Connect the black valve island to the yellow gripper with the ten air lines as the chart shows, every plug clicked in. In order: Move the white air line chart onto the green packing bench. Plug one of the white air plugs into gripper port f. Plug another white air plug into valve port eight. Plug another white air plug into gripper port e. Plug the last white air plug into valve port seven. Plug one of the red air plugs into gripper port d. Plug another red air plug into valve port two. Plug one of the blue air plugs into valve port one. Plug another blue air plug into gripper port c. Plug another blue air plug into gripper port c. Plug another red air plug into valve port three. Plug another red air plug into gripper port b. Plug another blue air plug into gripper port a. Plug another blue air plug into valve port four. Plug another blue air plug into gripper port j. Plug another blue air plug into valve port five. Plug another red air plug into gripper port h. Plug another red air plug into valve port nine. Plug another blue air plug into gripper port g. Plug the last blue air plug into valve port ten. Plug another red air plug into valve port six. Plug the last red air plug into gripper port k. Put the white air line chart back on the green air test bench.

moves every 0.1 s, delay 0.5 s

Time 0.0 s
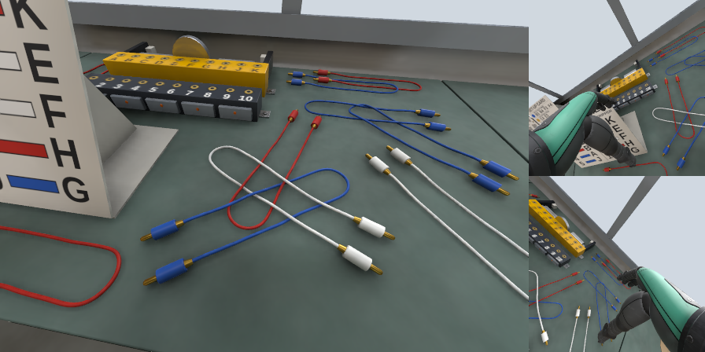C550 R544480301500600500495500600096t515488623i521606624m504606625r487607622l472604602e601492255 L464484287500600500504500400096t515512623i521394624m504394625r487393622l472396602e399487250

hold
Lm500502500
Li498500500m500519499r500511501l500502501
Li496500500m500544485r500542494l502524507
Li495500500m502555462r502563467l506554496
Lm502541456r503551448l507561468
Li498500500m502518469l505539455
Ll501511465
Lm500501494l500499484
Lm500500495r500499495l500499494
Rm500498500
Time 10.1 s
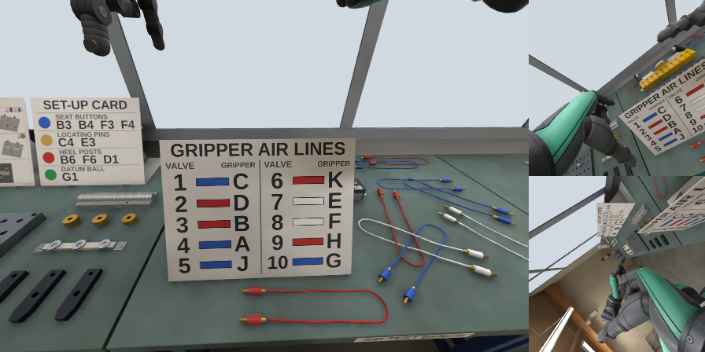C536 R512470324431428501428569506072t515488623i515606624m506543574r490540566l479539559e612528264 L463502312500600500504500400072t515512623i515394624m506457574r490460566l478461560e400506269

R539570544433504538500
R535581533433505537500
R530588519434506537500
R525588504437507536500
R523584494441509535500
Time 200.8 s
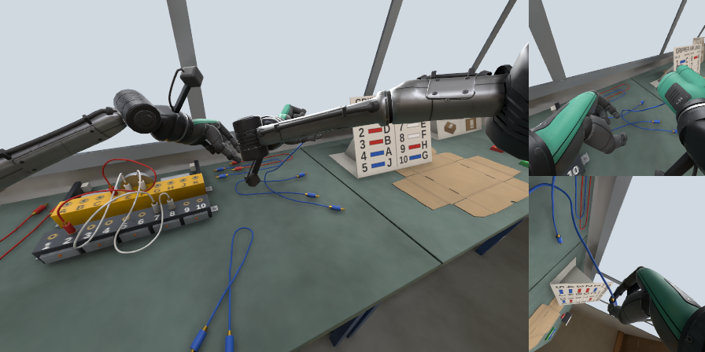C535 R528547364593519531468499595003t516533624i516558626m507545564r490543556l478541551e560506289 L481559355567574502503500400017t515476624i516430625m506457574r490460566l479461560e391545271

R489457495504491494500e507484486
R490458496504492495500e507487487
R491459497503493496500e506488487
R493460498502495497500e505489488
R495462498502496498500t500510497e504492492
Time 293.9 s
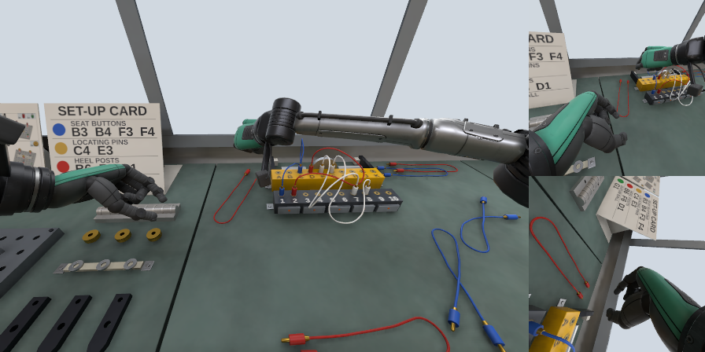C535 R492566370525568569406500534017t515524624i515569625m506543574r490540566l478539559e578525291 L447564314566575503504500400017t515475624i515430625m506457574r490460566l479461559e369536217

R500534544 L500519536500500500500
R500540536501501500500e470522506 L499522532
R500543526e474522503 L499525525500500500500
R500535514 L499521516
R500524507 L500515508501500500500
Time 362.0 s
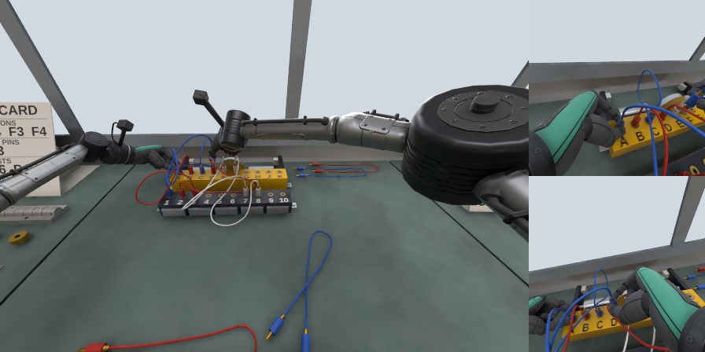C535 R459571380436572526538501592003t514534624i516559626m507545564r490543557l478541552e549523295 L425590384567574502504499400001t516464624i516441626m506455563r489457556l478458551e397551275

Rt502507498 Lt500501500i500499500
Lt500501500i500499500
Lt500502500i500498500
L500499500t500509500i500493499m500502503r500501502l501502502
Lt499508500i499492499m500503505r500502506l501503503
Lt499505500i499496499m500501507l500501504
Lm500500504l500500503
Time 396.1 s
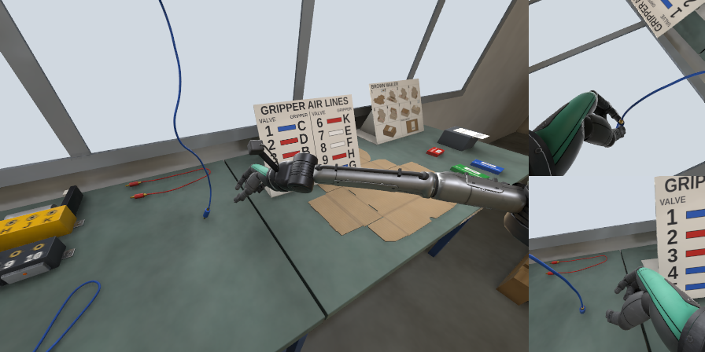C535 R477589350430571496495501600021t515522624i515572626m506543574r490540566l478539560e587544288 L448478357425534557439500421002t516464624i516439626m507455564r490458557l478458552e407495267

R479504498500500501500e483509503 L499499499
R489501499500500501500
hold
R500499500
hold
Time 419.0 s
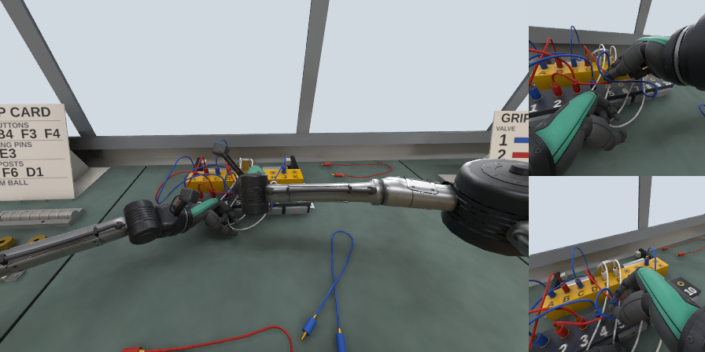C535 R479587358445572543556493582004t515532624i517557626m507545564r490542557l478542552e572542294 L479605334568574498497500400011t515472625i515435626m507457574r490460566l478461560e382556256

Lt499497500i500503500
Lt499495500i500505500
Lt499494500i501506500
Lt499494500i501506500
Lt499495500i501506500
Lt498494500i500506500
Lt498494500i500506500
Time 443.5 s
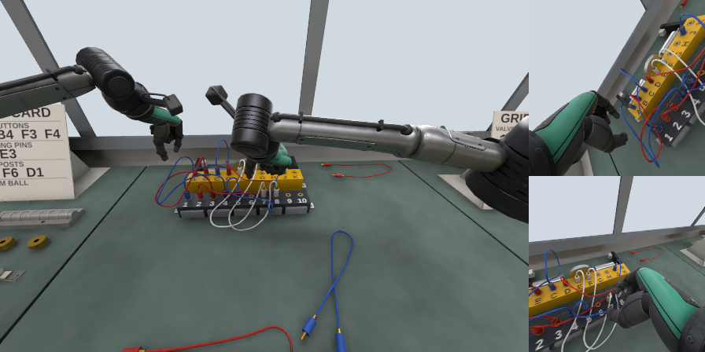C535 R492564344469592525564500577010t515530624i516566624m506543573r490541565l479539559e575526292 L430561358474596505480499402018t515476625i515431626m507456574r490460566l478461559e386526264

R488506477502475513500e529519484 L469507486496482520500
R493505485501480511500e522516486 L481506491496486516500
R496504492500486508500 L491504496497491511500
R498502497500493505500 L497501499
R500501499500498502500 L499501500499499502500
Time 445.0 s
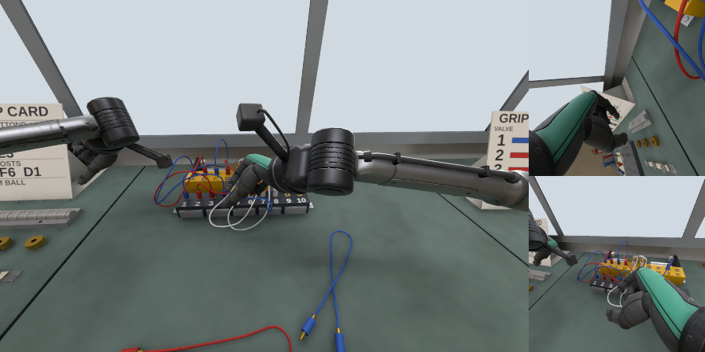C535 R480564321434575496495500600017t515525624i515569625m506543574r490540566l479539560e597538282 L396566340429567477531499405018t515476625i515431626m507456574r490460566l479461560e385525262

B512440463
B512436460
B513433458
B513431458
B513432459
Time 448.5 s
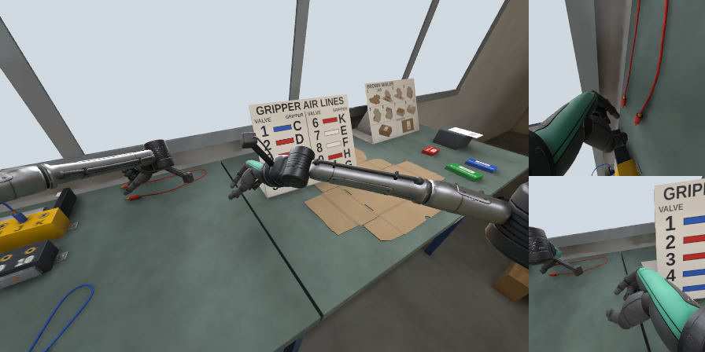C535 R476583348433574495494501600017t515525624i515569625m506543574r490540566l479539560e587547288 L392595366430566475533499406018t515476625i515431626m507456574r490460566l479461560e402538280

L502520502
L500516501
L500511500
L500506500
hold
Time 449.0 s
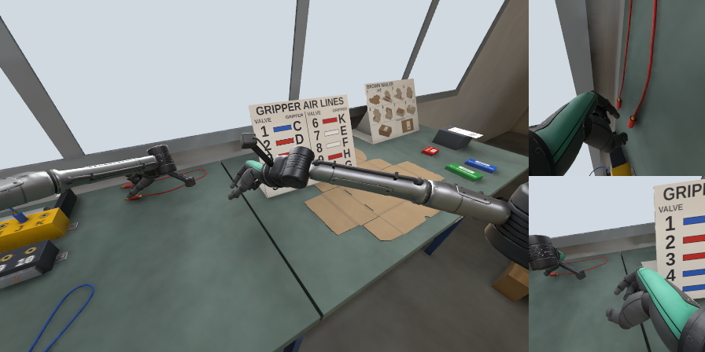C535 R476584348433574495494501600017t515525624i515569625m506543574r490540566l479539560e587547288 L393601367429567476532499405018t515476625i515431626m507456574r490460566l479461560e403541281

Lt501499500
Lt502499500
Lt502495500i501504500
L500501499t502493500i501506500
Li501507500
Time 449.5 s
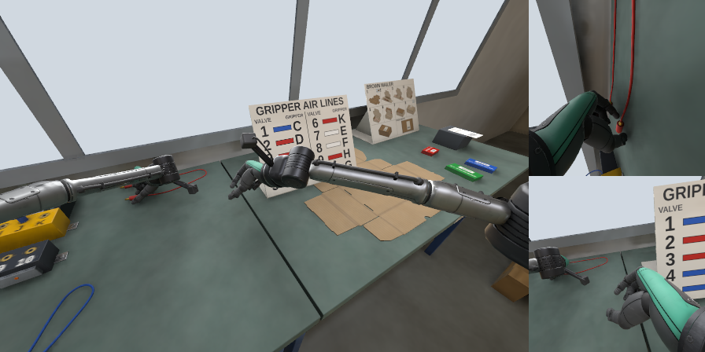C535 R476583348433574495494501600017t515525624i515569625m506543574r490540566l479539560e587547288 L393606368429566476531500405018t514476625i515431626m507456574r490460566l479461560e405544282

Lt501494500i501508500
Lt501494500i501508500
Lt501494499i501509499
Lt501494500i502510499
Lt500495500i501510499
Lt501495498i502509497
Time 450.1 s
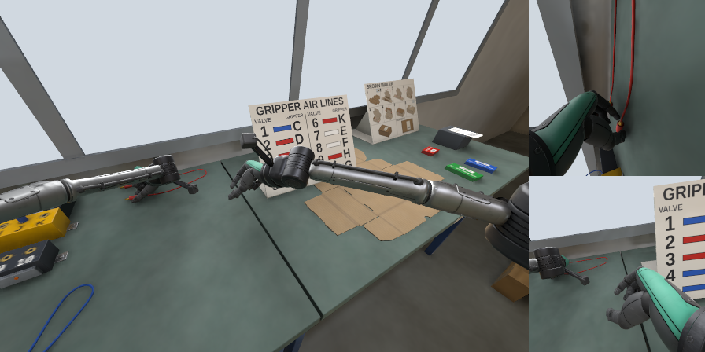C535 R476583348433574495494501600017t515525624i515569625m506543574r490540566l479539560e587547288 L393606368429566477531500405010t514470625i515435626m507456574r490460566l479461560e405544282

L499502499t502489495i503514494m500500497r500500497l500500498
Lt502483493i503519492l501500497
Li503518493m500500497r500500497
Lt501484495m500500497r500500497l501499497
L500500499m500500497r500500497
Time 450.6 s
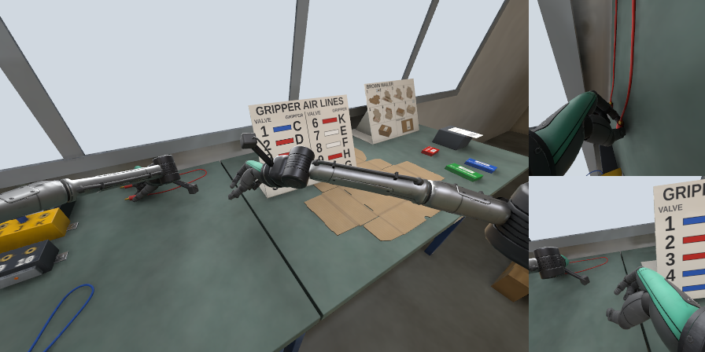C535 R476583348433574495494501600017t515525624i515569625m506543574r490540566l479539560e587547288 L393606368429567477531500405003t514466625i515440627m507456574r490460566l479461560e405544282

L500495498499501500500m500500497r500500497l500500498e498493499
L501487498m500500497r500500497l500500498
L506473498500503501500t501489497i502512496m500500497l500500498
L512464496500506502500t501493498i501508498m500500497r500499498l500499498
L518459494500510504500m500500497
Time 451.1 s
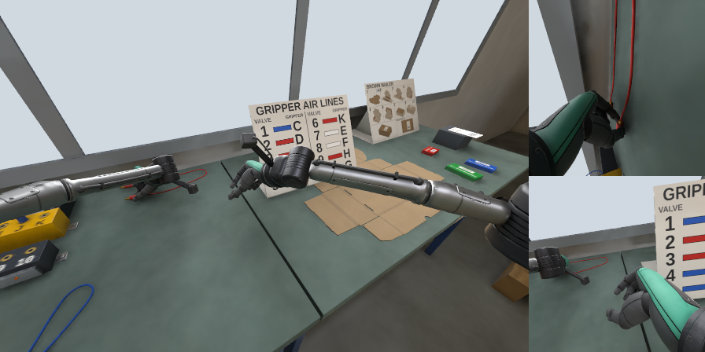C535 R476583348433574495494501600017t515525624i515569625m506543574r490540566l479539560e587547288 L393606368429566477531500405002t515465624i516441626m507456569r490460561l479460555e405544282

L523459493499512505500t502491497i502510497m500499498r500499499l500499499
L526459493499513506500t501489497i502512496m500499498r500499499l500499499e492477492
L527459492499514506500t501487496i502513495
L527459492499514506500t501486496i502515495r500499499l500499499
L526458492499514505500t502484494i503516494r499499499
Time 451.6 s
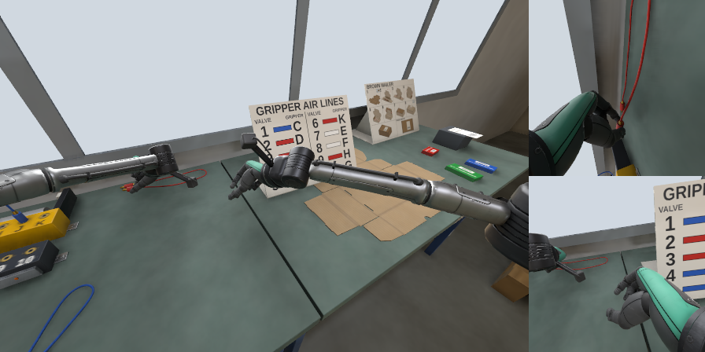C535 R476584348433574495494501600017t515525624i515569625m506543574r490540566l479539560e587547288 L397594367426565482524500403003t515466624i516441626m507456565r490460558l479460553e402538280

L526458492499514505500t502483494
L525458492500513505500r500499499e497480492
L525458492501513505500i502517494
L525458492501513505500t501489497i501512496
R500501500 L524458492501513505500t501493498i501508497
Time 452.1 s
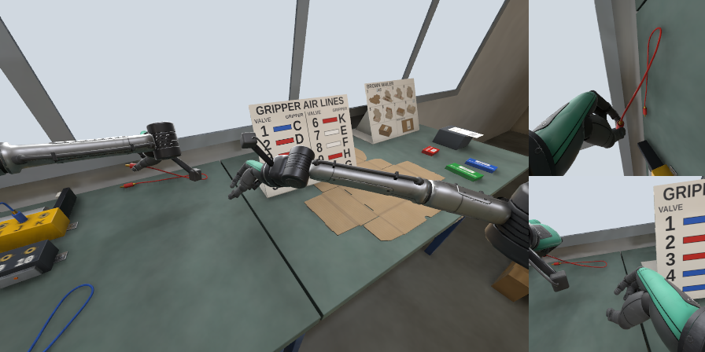C535 R476583348433574495494501600017t515525624i515569625m506543574r490540566l479539560e587547288 L412569363417556504496500400003t515466624i516441626m507455563r490458557l478458551e396526274

R500501500 L524458492502513505500r499500500
R501501500 L524458492502513505500t501492498m500500501r500500501l501501501e500483492
R501501500 L523458492501513505500i501508498
R501502500 L521458493501512505500
L518458494502511504500
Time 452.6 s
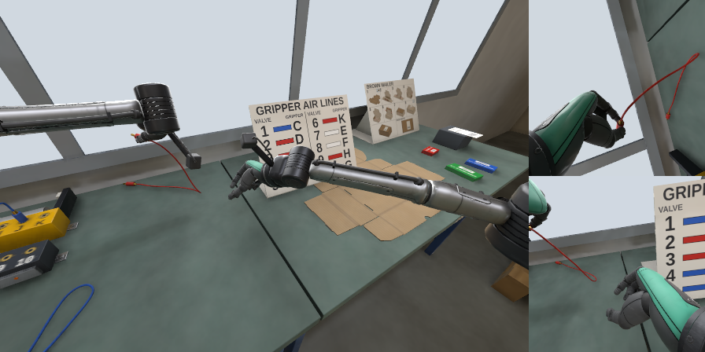C535 R476583348433574495494501600017t515525624i515569625m506543574r490540566l479539560e587547288 L424549360416548523473500404003t515466624i516441626m507455563r490457556l478458551e395518271

R500501500 L515458495502509503500
R500501500 L513458495501507502500e504485494
R500502500 L512458496501506502500e505484494
L511459496502506502500e505486495
R501501500501501500500 L508463497501505501500e505488496
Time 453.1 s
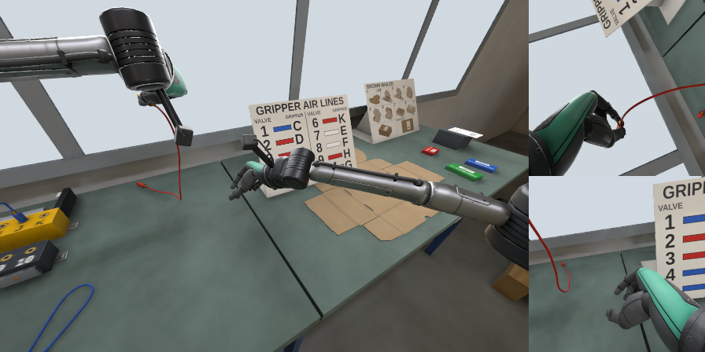C535 R477584349433574495494501600017t515525624i515569625m506543574r490540566l479539560e587547288 L438524357420539546450499414003t515466624i516441626m507455564r490457557l479459552e395509266

L505468498501504501500t501490497i502510497
R500502500 L503473499t501491497
R500502501 L501476499t501492498i501508498
L500478500
R501501500 L500478500i501509497
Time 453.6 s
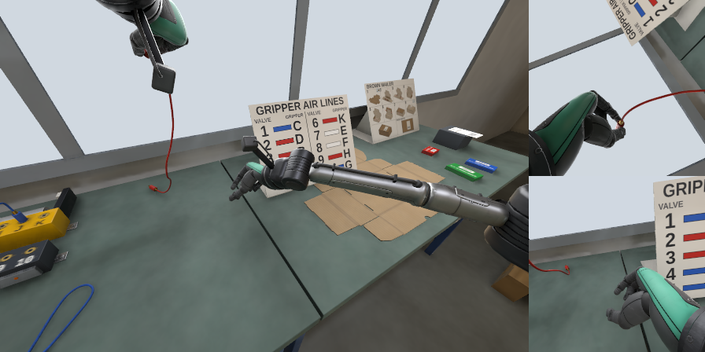C535 R477585349433574496494500600017t515525624i515569625m506543574r490540566l479539560e587548288 L444502356425535556440499420003t515466624i516441626m507455564r490457557l479459552e397502264

L500477499
R500501500 L500477499
R500501500 L500479500
R500502500 L500481500e507491497
R501501500500501499500 L500485499
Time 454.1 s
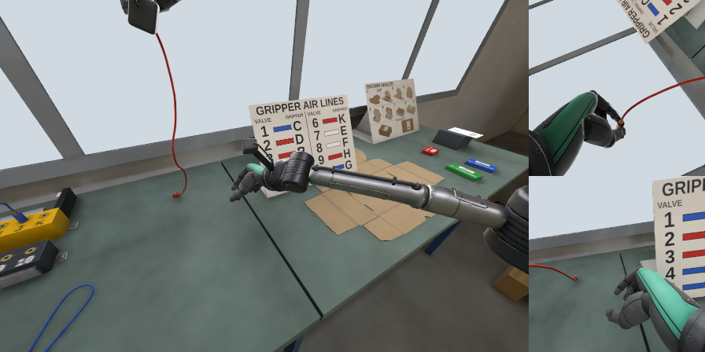C535 R477586349433574496495500600017t515525624i515569625m506543574r490540566l479539560e587548287 L444489356426534558439499421003t515466625i516441626m507455564r490457557l479459552e401498264

L500490499
R500499500500500500500
L500498500
hold
hold
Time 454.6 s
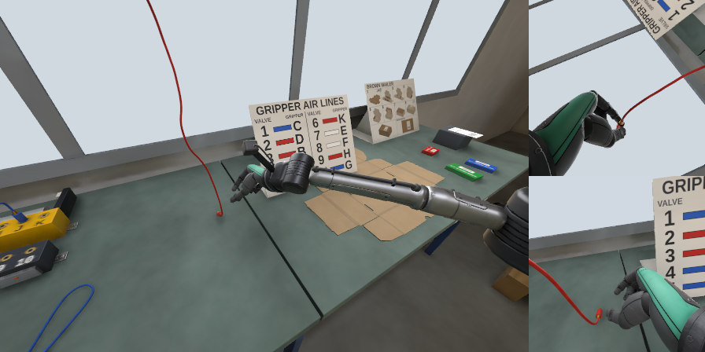C535 R477587349433574496495500600017t515525624i515569625m506543574r490540566l479539560e587549287 L445479355426534558439499421003t515466625i516441626m507455564r490457557l479459552e404495264

hold
hold
hold
hold
hold
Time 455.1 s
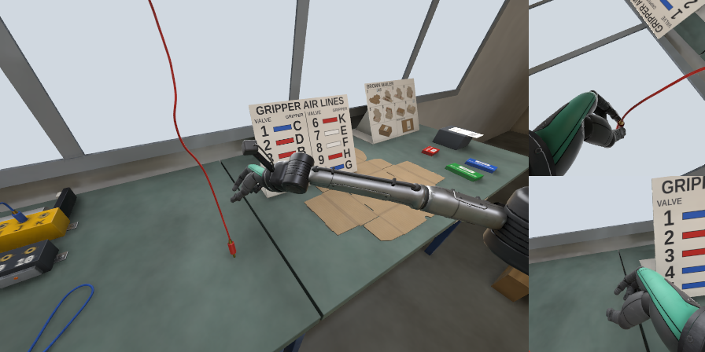C535 R477587349434575496495501600017t515525624i515569625m506543574r490540566l479539560e587549287 L445477355426534558439500421003t515466625i516441626m507455564r490457557l479459552e405494263

hold
hold
hold
hold
hold
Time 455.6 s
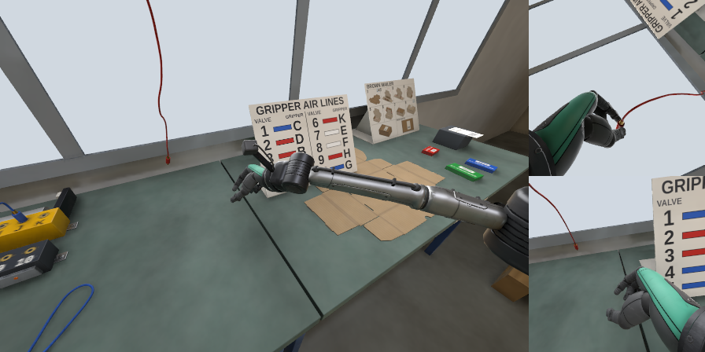C535 R477587349434575496495501600017t515525624i515569625m506543574r490540566l479539560e587549287 L445477355426534558439500421003t515466625i516441626m507455564r490457557l479459552e405494263

Lt501491497i501507498
hold
hold
hold
hold
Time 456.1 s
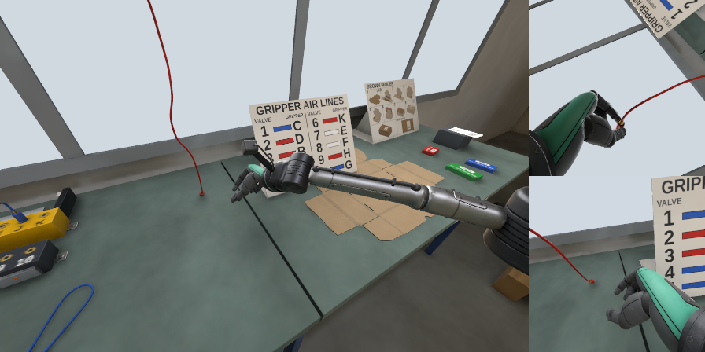C535 R477587349434575496495501600017t515525624i515569625m506543574r490540566l479539560e587549287 L445477355426534558439500421003t515466625i516441626m507455564r490457557l479459552e405494263

hold
hold
hold
hold
hold
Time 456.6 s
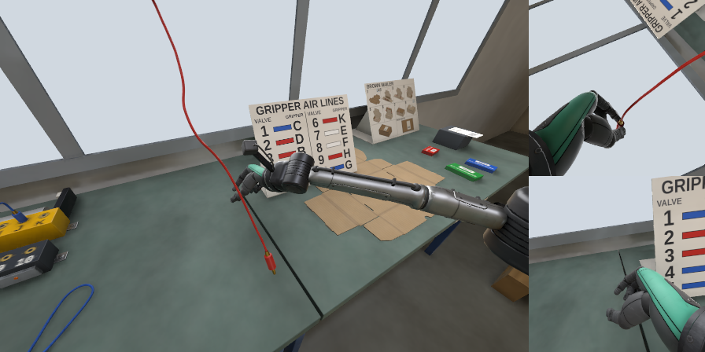C535 R477587349434575496495501600017t515525624i515569625m506543574r490540566l479539560e587549287 L445477355426534558439500421003t515466624i516441626m507455564r490457557l479459552e405494263

hold
hold
hold
hold
hold
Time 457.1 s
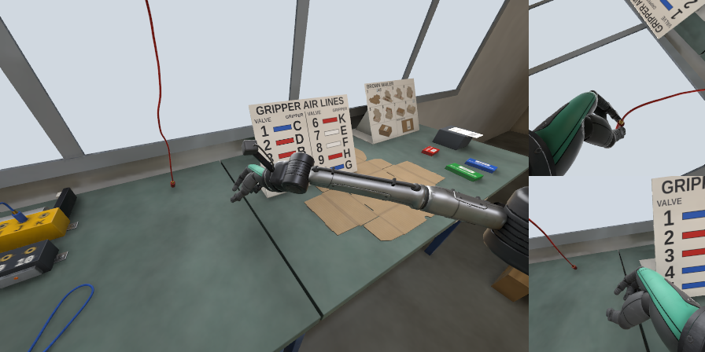C535 R477587349434575496495501600017t515525624i515569625m506543574r490540566l479539560e587549287 L445477355426534558439500421003t515466624i516441626m507455564r490457557l479459552e405494263

hold
hold
hold
hold
hold
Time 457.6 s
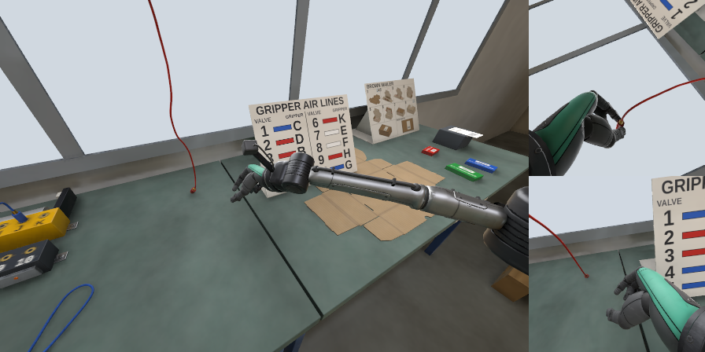C535 R477587349434575496495501600017t515525624i515569625m506543574r490540566l479539560e587549287 L445477355426534558439500421003t515466624i516441626m507455564r490457557l479459552e405494263

hold
hold
hold
hold
hold
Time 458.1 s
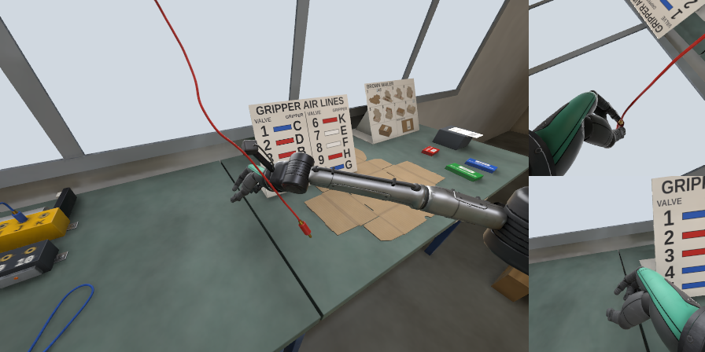C535 R477587349434575496495501600017t515525624i515569625m506543574r490540566l479539560e587549287 L445477355426534558439500421003t515466624i516441626m507455564r490457557l479459552e405494263

hold
hold
hold
hold
hold
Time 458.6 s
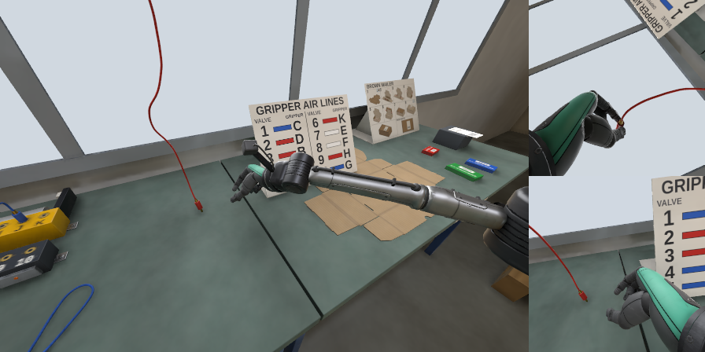C535 R477587349434575496495501600017t515525624i515569625m506543574r490540566l479539560e587549287 L445477355426534558439500421003t515466624i516441626m507455564r490457557l479459552e405494263

hold
hold
hold
hold
hold
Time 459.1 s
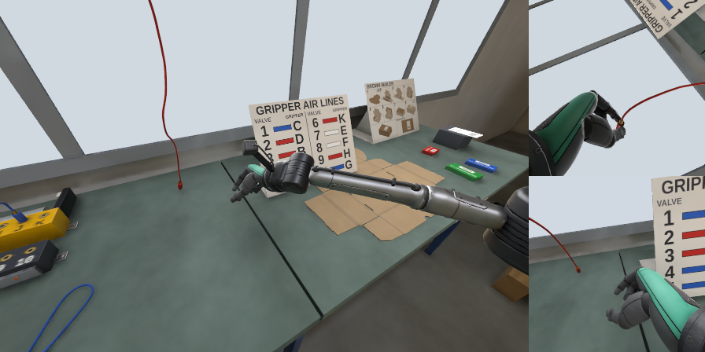C535 R477587349434575496495501600017t515525624i515569625m506543574r490540566l479539560e587549287 L445477355426534558439500421003t515466624i516440626m507455564r490457557l479459552e405494263

hold
hold
hold
hold
hold
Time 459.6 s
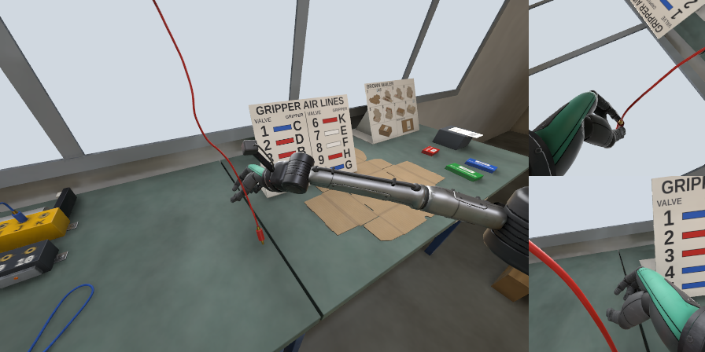C535 R477587349434575496495501600017t515525624i515569625m506543574r490540566l479539560e587549287 L445477355426534558439500421003t515466624i516440626m507455564r490457557l479459552e405494263

hold
hold
hold
hold
hold
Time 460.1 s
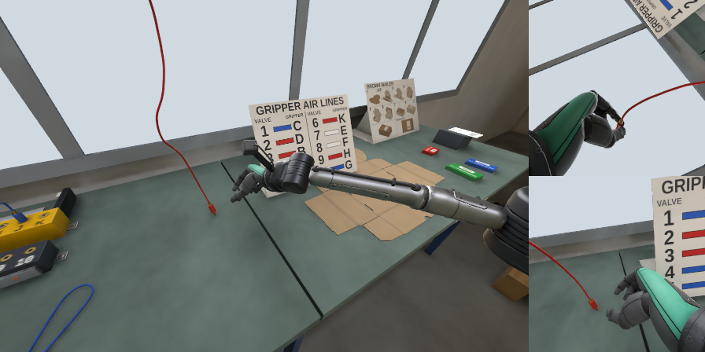C535 R477587349434575496495501600017t515525624i515569625m506543574r490540566l479539560e587549287 L445477355426534558439500421003t515466624i516440626m507455564r490457557l479459552e405494263

hold
hold
hold
hold
hold
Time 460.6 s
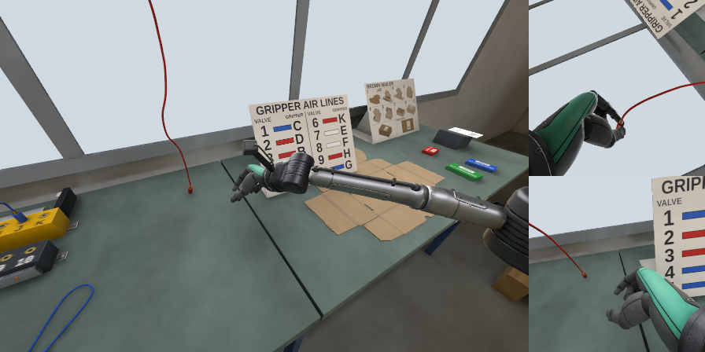C535 R477587349434575496495501600017t515525624i515569625m506543574r490540566l479539560e587549287 L445477355426534558439500421003t515466624i516440626m507455564r490457557l479459552e405494263

hold
hold
hold
Lt500492498i502509498
hold
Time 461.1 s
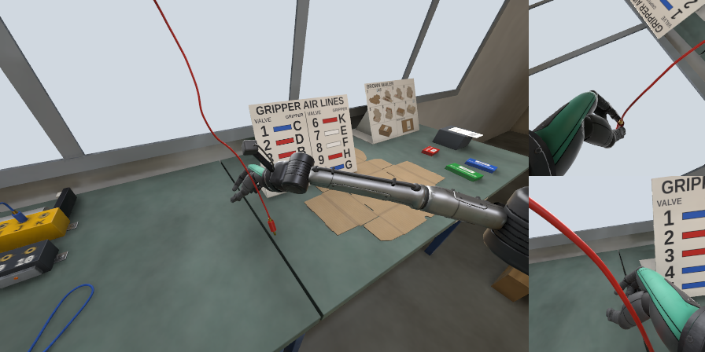C535 R477587349434575496495501600017t515525624i515569625m506543574r490540566l479539560e587549287 L445477355426534558439500421003t515466624i516440626m507455564r490457557l479459552e405494263

hold
hold
hold
hold
hold
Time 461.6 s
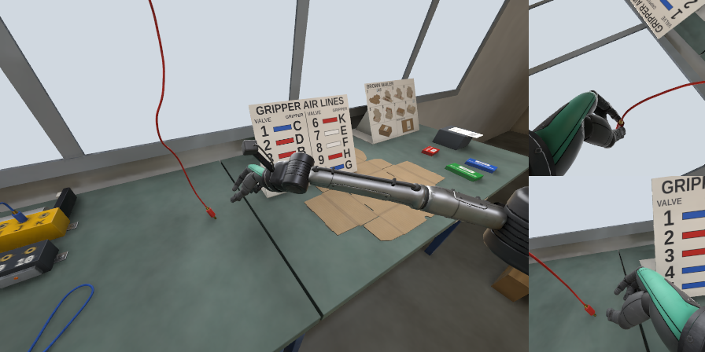C535 R477587349434575496495501600017t515525624i515569625m506543574r490540566l479539560e587549287 L445477355426534558439500421003t515466624i516441627m507455564r490457557l479459552e405494263

L500503499
L500505499
L500504500
hold
hold
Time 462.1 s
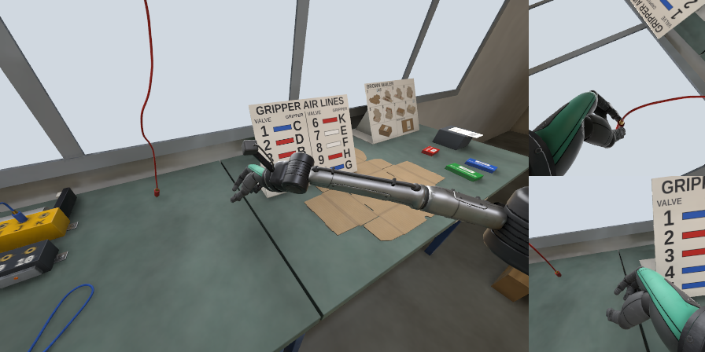C535 R477587349434575496495501600017t515525624i515569625m506543574r490540566l479539560e587549287 L445477355426534558439500421003t515466624i517441627m507455564r490457557l479459552e405494263

hold
hold
hold
Lt502492498i500508497
hold
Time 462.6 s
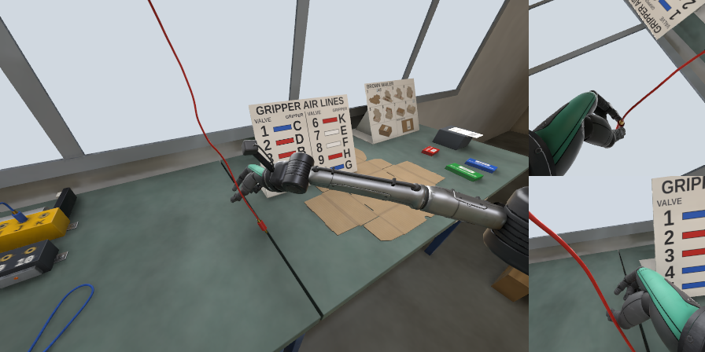C535 R477587349434575496495501600017t515525624i515569625m506543574r490540566l479539560e587549287 L445479355426534558439499421003t515466624i517441627m507455564r490457557l479459552e404494263

hold
hold
hold
hold
hold
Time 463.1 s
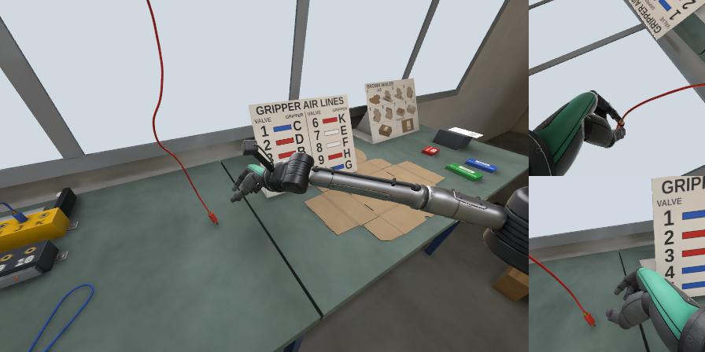C535 R477587349434575496495501600017t515525624i515569625m506543574r490540566l479539560e587549287 L445479355426534558439500421003t515466624i516441626m507455564r490457557l479459552e404494263

hold
hold
hold
hold
hold
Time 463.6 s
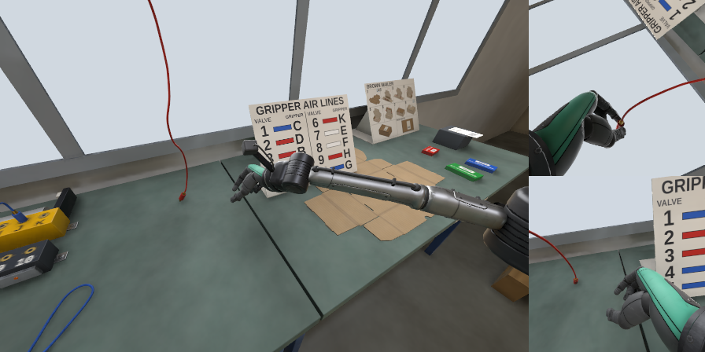C535 R477587349434575496495501600017t515525624i515569625m506543574r490540566l479539560e587549287 L445479355426534558439500421003t516466625i516441626m507455564r490457557l479459552e404494263

hold
hold
hold
hold
hold
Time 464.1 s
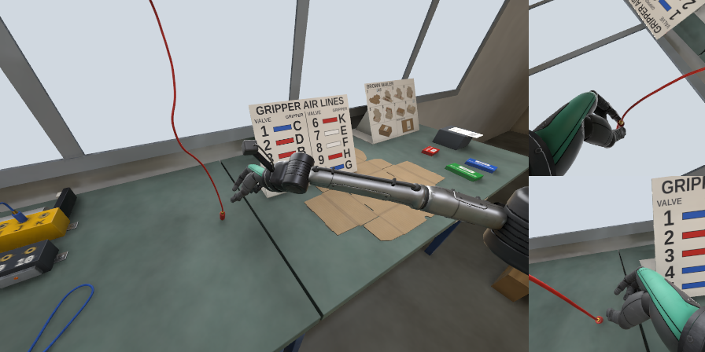C535 R477587349434575496495501600017t515525624i515569625m506543574r490540566l479539560e587549287 L445479355426534558439500421003t516466625i516441626m507455564r490457557l479459552e404494263

hold
hold
hold
hold
Lt500491497
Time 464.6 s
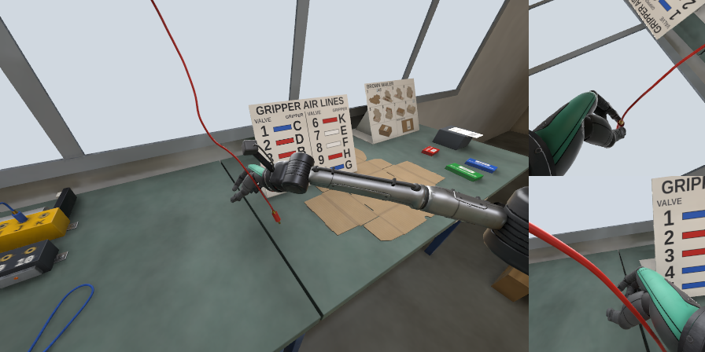C535 R477587349434575496495501600017t515525624i515569625m506543574r490540566l479539560e587549287 L445479355426534558439500421003t516466625i516441626m507455564r490457557l479459552e404494263

hold
hold
hold
hold
hold
